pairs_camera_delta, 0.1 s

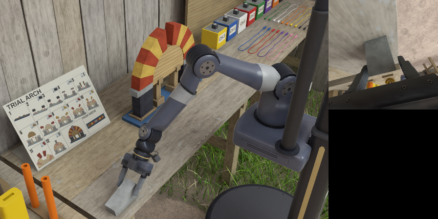R -138 295 1531, -38 92 3, 81 35 -47, 69. Base. Camera 1197, 1 -81 -59

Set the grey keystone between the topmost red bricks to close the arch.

position x=-7 y=+24 z=+6 rotation rx=+0.0 ry=+0.0 rz=+0.1 | base forward=+0 left=+0 turn_left=+0.0
